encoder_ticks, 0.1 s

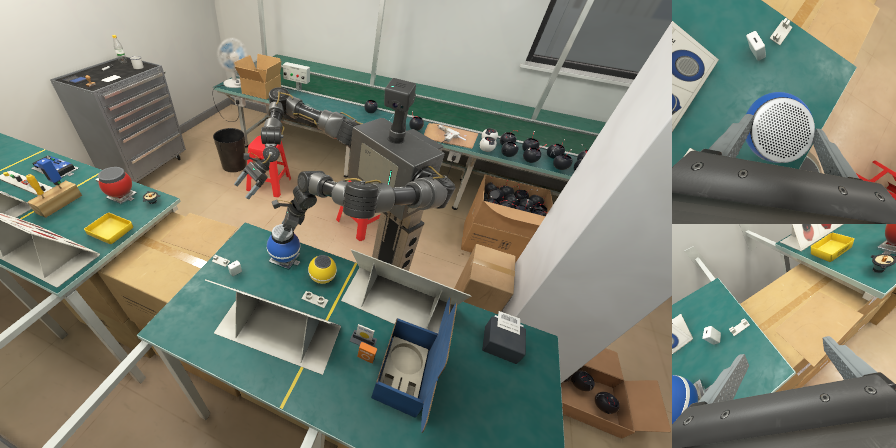R joints 115 67 -124 127 -43 -39 -44, 566 -391 190, 76 0 -64, 0 -100 0, 104. L joints 107 0 -106 96 -57 -6 -32, 542 -78 176, 32 -29 -90, -65 -76 2, 83. Torso joints 828. Base. Camera 1003 799 1140, -47 -56 -68, -80 60 5
3351,2805,636,3490,1559,1601,1547,104,3269,2047,839,3146,1399,1982,1680,83,828,0,0,2048

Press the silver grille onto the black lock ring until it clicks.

3351,2805,636,3490,1558,1601,1548,104,3271,2047,840,3146,1398,1984,1681,73,828,0,0,2048
